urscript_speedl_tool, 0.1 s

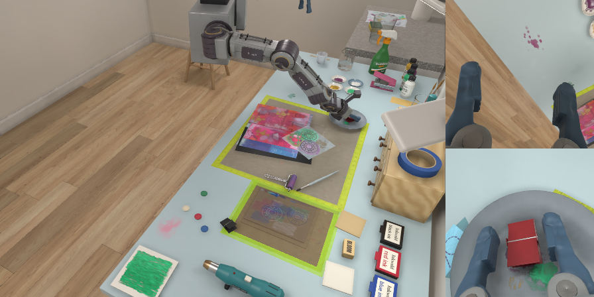R 543 804 1132, 76 58 30, 37 0 -93, 44. L 396 539 1641, 12 99 -7, 26 -10 -96, 72. Base. Camera 832, 0 66 75, 100 0 0

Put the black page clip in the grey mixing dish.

speedl(in_tool([0.051, 0.030, -0.127, -0.08, 0.00, 0.06]), a=5) # right
rq_move(100) # right
speedl(in_tool([0.000, 0.000, 0.000, 0.00, 0.00, 0.00]), a=5) # left
rq_move(0) # left
set_base([0.000, 0.000, 0.00])
